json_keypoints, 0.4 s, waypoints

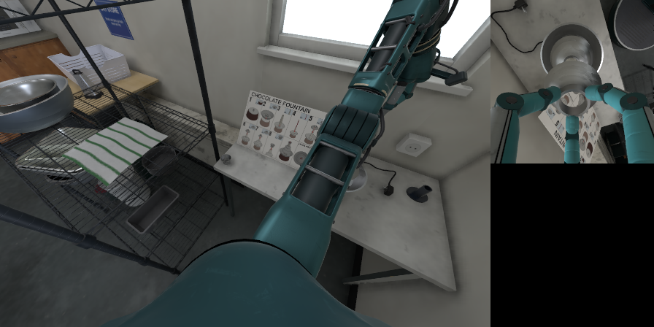R 527 -386 415, 0 0 -100, -8 100 0, 37, tips 0 -25 152, 24 14 152, -24 14 152. Base. Head 0 51. Camera 105 -1 688, 63 0 -78, 0 -100 0
{"arm": {"points": [526.1, -385.5, 535.2, 528.9, -414.3, 415.3, 524.3, -357.1, 415.2], "thumb": [0.0, -25.2, 151.8], "index": [23.9, 13.8, 151.9], "middle": [-24.5, 14.1, 151.7]}, "base": [0.0, 0.0, 0.000], "head": [-0.001, 0.892]}

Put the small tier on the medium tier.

{"arm": {"points": [525.0, -388.5, 481.2, 525.9, -410.3, 361.2, 522.8, -367.2, 361.1], "thumb": [0.0, -10.2, 145.5], "index": [4.6, 2.4, 142.5], "middle": [-6.0, 3.7, 143.3]}}
